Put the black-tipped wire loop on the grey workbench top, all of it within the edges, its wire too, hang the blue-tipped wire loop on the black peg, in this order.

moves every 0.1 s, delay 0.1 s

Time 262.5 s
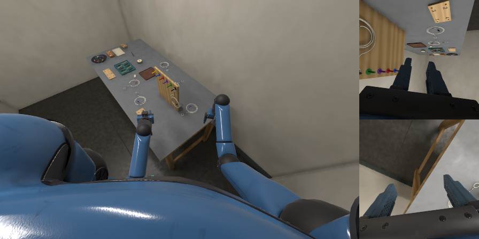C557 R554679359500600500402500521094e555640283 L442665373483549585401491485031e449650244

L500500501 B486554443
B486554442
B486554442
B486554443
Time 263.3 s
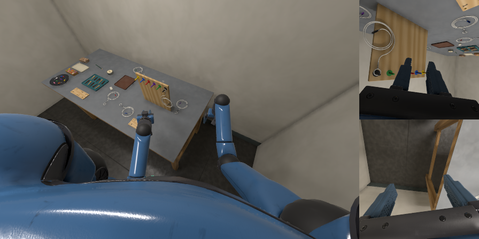C557 R554679359500600500402500521094e553640281 L442665373483549585401491485031e446650245

B486552445
B487551446
B487550446
B487549447
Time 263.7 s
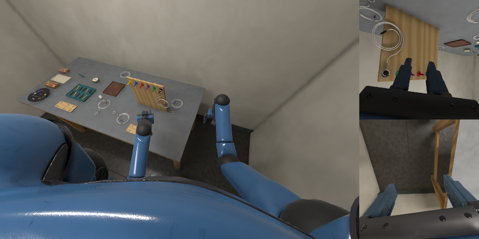C557 R554679359500600500402500521094e555640283 L442665373483549585401491485031e449650244

B487548449
B487548449
B487546450
B488545452
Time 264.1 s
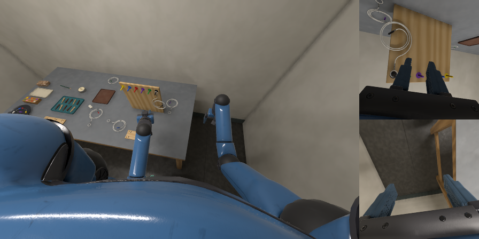C558 R554679358500600500402500521094e554640281 L442665373483549585401491485031e447650244

B488544453
B488543455
B489541456
B489539458
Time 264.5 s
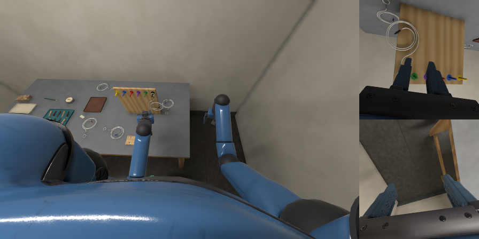C558 R554679358500600500402500521094e554640281 L442665373483549585401491485031e447650245

B489538459
B490537461
B491534463
B491532465
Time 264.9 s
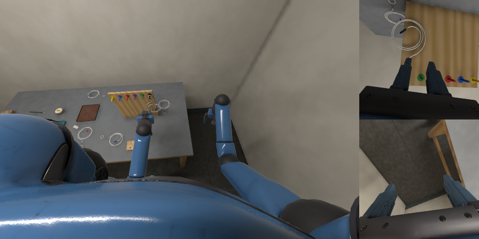C557 R554679359500600500402500521094e554640281 L443665373483549585401491485031e447650245

B491531467
B491530469
B492527470
B493525473
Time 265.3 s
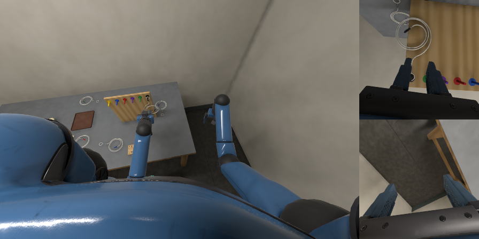C558 R554679358500600500402500521094e554640281 L442665373483550585401491485031e447650244

B493523475
B493521477
B494519480
B495517482
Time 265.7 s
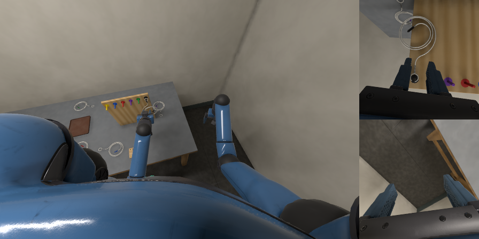C558 R554680358500600500402500521094e554640281 L442665373483550585401491485031e447650244

B496515484
B496512486
B497510489
B498508491
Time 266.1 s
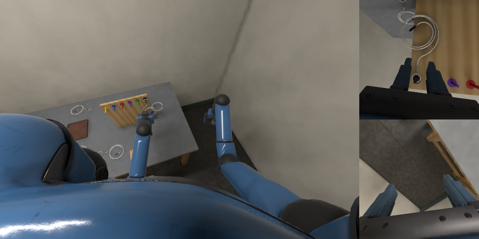C558 R554680358500600500402500521094e554640281 L443665373483550585401492485031e447650244

B498506494
B498504496
hold
hold
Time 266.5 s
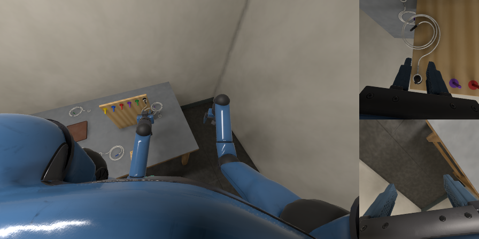C558 R554679358500600500402500521094e554640281 L442665373483550585401491485031e447650244

hold
L501499500502499500500
L501498500505498500500
L502496500509497501500
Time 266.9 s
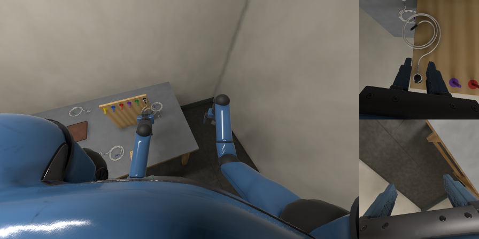C558 R554680358500600500402500521094e553640281 L443664373482546587402492484031e446650243

L502495499512496501500
L502494498515496501500
L503494497516495502500
L503494496516494502500
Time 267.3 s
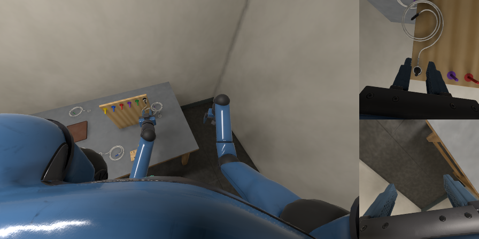C558 R554680358500600500402500521094e554640281 L444662372475527593403494475031e444649239

L503494496516494501500
L502494496515495501500
L502494496513496502500
L501496497509497501500
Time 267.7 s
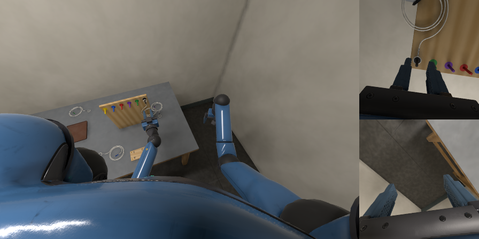C558 R554680358500600500402500521094e553640281 L445660370467506594406498467031e441649239

L501497498506498500500
hold
hold
hold
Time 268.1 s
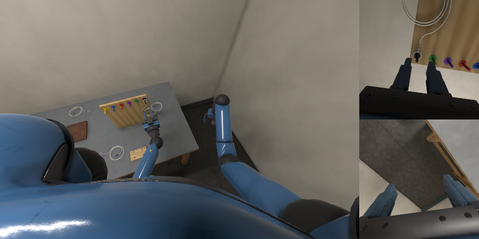C558 R554680358500600500402500521094e553640281 L445659370466501594406500466031e441649239

L497501506
L495503514
L493505522501500501500
L491506527501501501488
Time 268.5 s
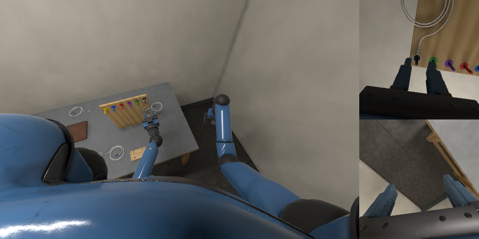C558 R554679358500600500402500521094e553640281 L443660376466500594406500466031e444650244

L492505526
L493503521
L494502518
L494501516
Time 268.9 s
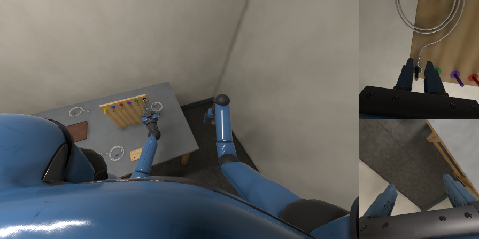C558 R554680358500600500402500521094e553640281 L440662386466499594406500466019e446651252

L495500514
L496499512
L497500506
hold
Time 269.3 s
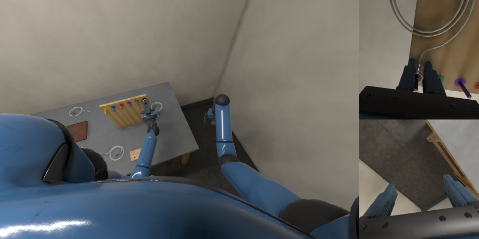C558 R554680358500600500402500521094e553640281 L438662391466499594406500466019e447651257

hold
L500499499500500500480
hold
hold
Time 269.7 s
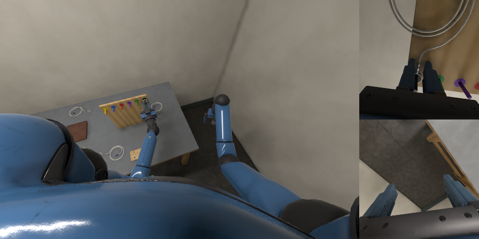C558 R554680358500600500402500521094e553640281 L438662391466499594406500466015e447651257

hold
hold
hold
hold
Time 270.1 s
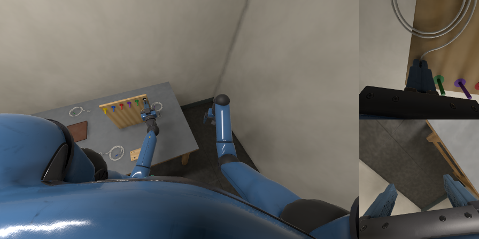C558 R554680358500600500402500521094e553640281 L438662391466499594406500466003e447651257

hold
L502497495
L504495489
L507497482
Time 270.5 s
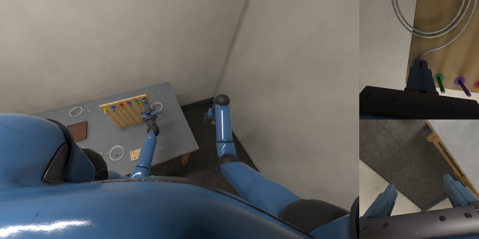C558 R554680358500600500402500521094e553640281 L439661388466500594406500466003e447651255

L509499476
L510501474498500499500
L508504477494500498500
L505509486490500496500
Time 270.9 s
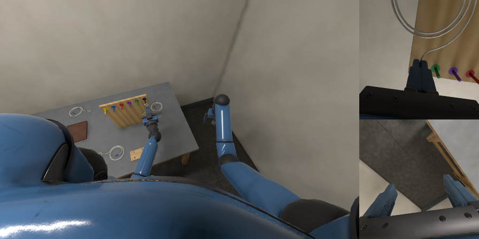C558 R554680358500600500402500521094e553640281 L443662378466504594406500466003e444650246

L504513495487499495500
L503515498484499495500
L503515498483500494500
L504514498484501493500
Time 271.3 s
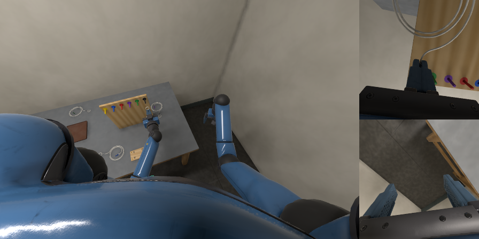C558 R554680358500600500402500521094e553640281 L444668376467528590406500466003e444650245

L504515497484500494500
L504515496483500494500
L504514496483500494500
L504514496483500494500
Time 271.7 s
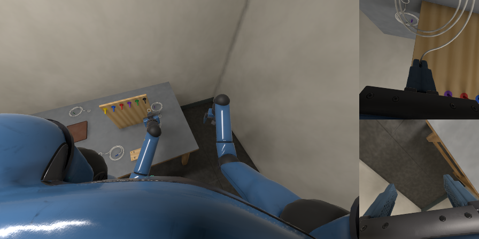C558 R554680358500600500402500521094e553640281 L446675375471552580406500466003e445651250

L504515496483500494500
L504514496483500494500
L504514495483500493500
L504513494483500493500
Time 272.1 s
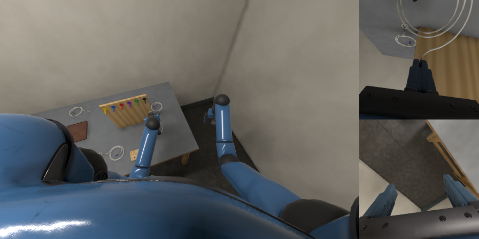C558 R554680358500600500402500521094e553640281 L448681373477574564406500466003e447651258

L504513494484500494500
L504513495484500494500
L504513495483500494500
L504513494483500494500
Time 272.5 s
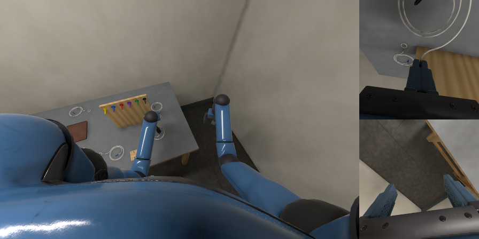C558 R554680358500600500402500521094e553640281 L450687370485589543406500466003e449651267

L504512494483500494500
L504511494483500494500
L504511494483500494500
L504514494484500494500
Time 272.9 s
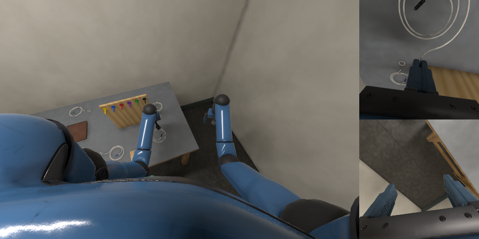C558 R554680358500600500402500521094e553640281 L452693368494598518406500466003e449649278

L504517494485500495500
L503525495488500496500
L502533497493500497500
L501536499
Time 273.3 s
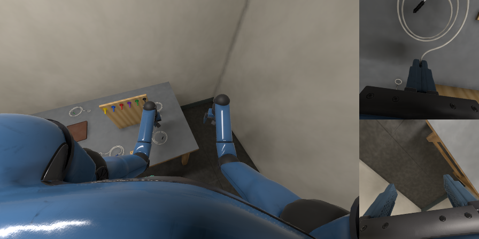C558 R554680358500600500402500521094e553640281 L453704366500600500406500466003e449648285

L501535500
L501528499500500500500
L500520499
L500515500
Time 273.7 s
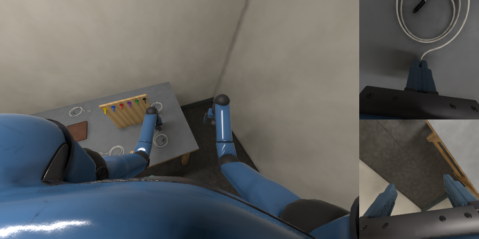C558 R554680358500600500402500521094e553640281 L453717366500600500406500466003e449647287

L500512500
L500508500
L500504500500500500520
L500501500
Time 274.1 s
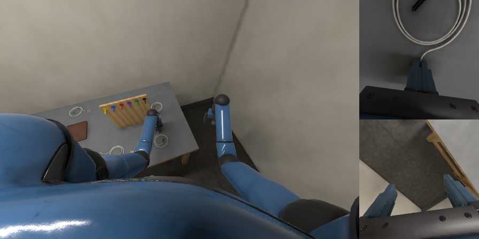C558 R554680358500600500402500521094e553640281 L453721366500600500406500466003e449647287

hold
hold
L500500500
hold
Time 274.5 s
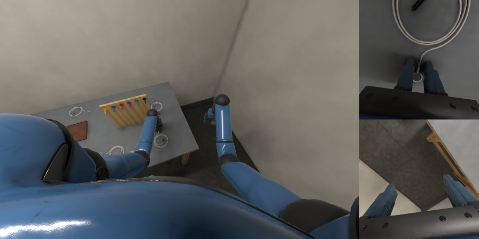C558 R554680358500600500402500521094e553640281 L453721366500600500406500466023e449647287

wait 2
L500492500
L500483500
L500472500
L499463499
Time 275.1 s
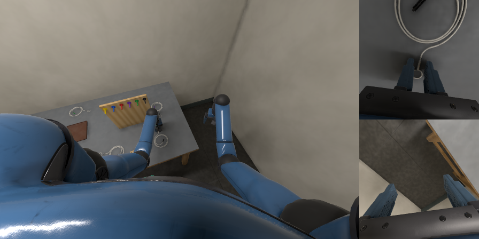C558 R554680358500600500402500521094e553640281 L453716366500600500406500466023e449647286

L497457498500501500500
L493456496500503500500
L482471490500509500500
L472489484499515500500
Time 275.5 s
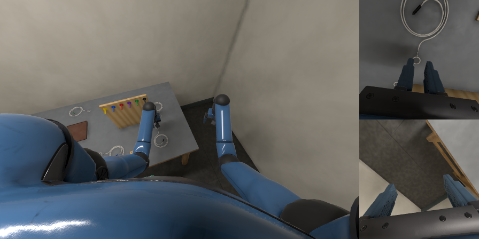C558 R554680358500600500402500521094e553640281 L451698365500600501405500470023e448648284

L467499482499518500500
L466501482500518500500
L467502483500517500500
L467502483500517501500
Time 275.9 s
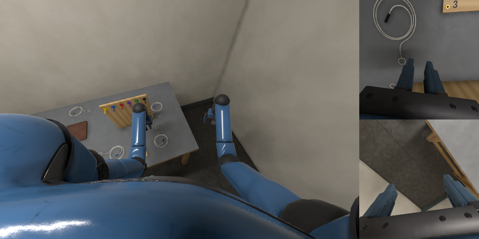C558 R554680358500600500402500521094e554640281 L436697357501600500400501496023e445650277

L467502482500518501500
L467502483500518501500
L467502483500517501500
L467501482500517500500
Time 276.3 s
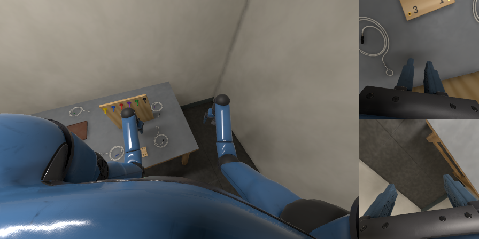C558 R554680358500600500402500521094e553640281 L421698349500600500403500523023e443650272

L467501482500518500500
L467502482500518501500
L468502483499517501500
L468502483499517501509
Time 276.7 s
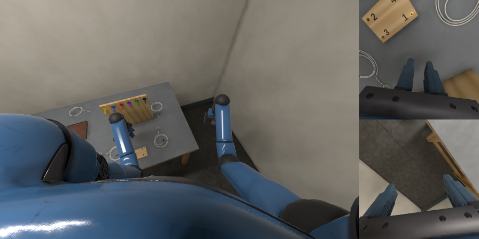C558 R554680358500600500402500521094e554640281 L407699341500600500413500549023e442651270

L467502483500518501500
L467502482500518500500
L467501482500517500500
L467501483500517501500
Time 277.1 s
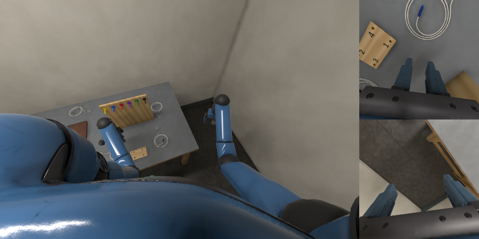C558 R554680358500600500402500521094e553640281 L392700334501600500429500570032e439650270

L467501483500518501500
L467502483500518501500
L467502483500517501500
L467501483500517500500
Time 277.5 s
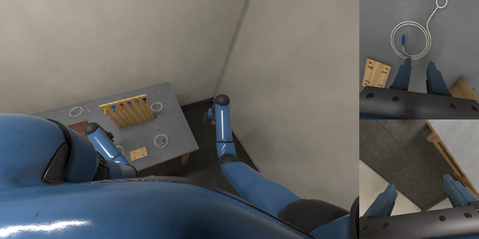C558 R554680358500600500402500521094e553640281 L377701326500600500450500587032e434650271

L467501482500518500500
L468501483500518501500
L472501485499515501500
L476501487499513501500
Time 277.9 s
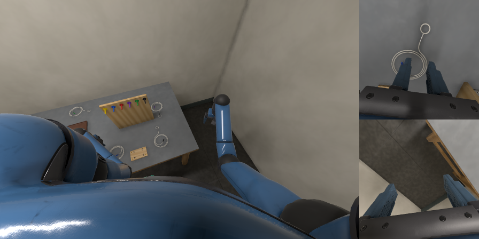C558 R554680358500600500402500521094e554640281 L363702319500600501475500597032e428648273

L483501490500509500500
L489500494500506500500
L495500497
hold
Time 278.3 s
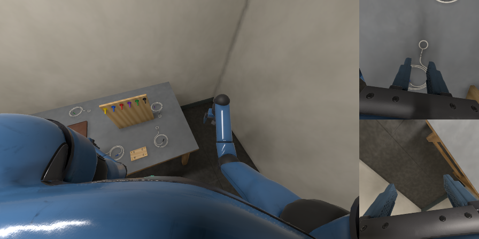C558 R554680358500600500402500521094e554640281 L356702315500600500487500599032e424647274

hold
L501505502500500500490
L501513503
L502520504
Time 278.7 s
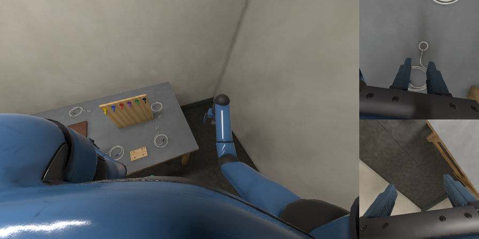C558 R554680358500600500402500521094e553640281 L356704315500600500488500599032e424647274

L503525504500500501500
L503524504
L502521503
L501516501
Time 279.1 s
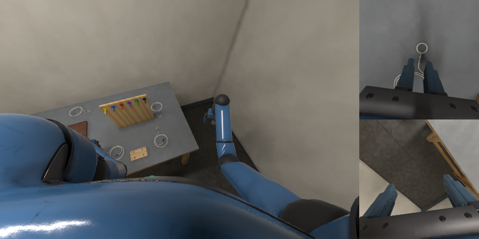C558 R554680358500600500402500521094e554640281 L357714317500600500488500599022e424647274

L500513500
L500511500
L500510500
L500507500
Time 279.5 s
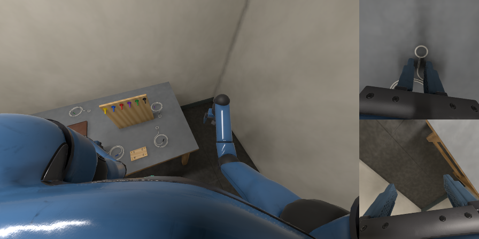C558 R554680358500600500402500521094e553640281 L357720317500600500488500599022e424647275

L500504500
hold
hold
L500500500500500500478
hold
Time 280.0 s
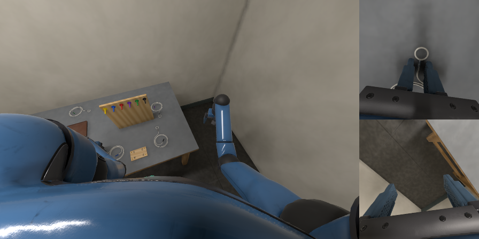C558 R554680358500600500402500521094e553640281 L357722317500600500488500599022e423647275

hold
hold
hold
hold
hold
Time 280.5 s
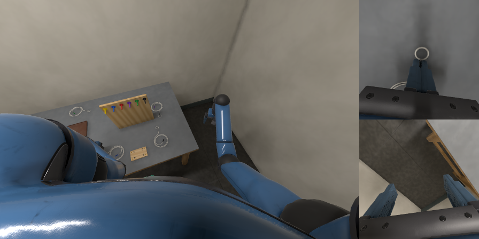C558 R554680358500600500402500521094e553640281 L357722317500600500488500599003e423647275

hold
L500492500
L500482500
L501470499
L501460499
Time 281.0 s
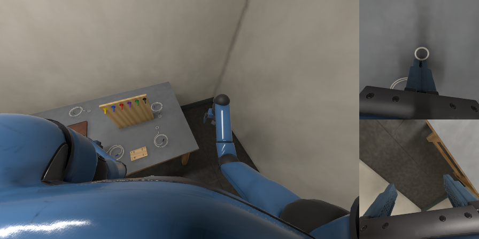C558 R554680358500600500402500521094e554640281 L357714317499600500488500599003e425647274

L500452500
L502450501501501501500
L513456508503503505500
L524464515504506509500
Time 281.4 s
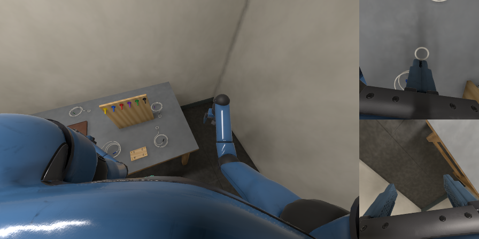C558 R554680358500600500402500521094e554640281 L360694319495600503490497599003e428648273

L531473519506508512500
L535480521507509513500
L536484521507509514500
L534485521507509514500
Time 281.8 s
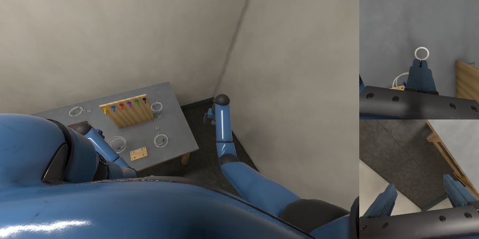C558 R554680358500600500402500521094e553640281 L374684327476596513504487599003e442651265

L533485521507510514500
L532485520508510514500
L531486519508510514500
L531486519507510514500
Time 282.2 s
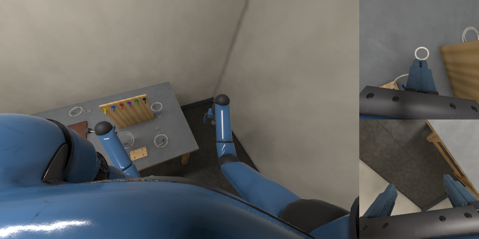C558 R554680358500600500402500521094e553640281 L389677336459587528523479595003e451651254

L530487518507510513500
L529488518508510513500
L528489518508510513500
L528490517507510513500
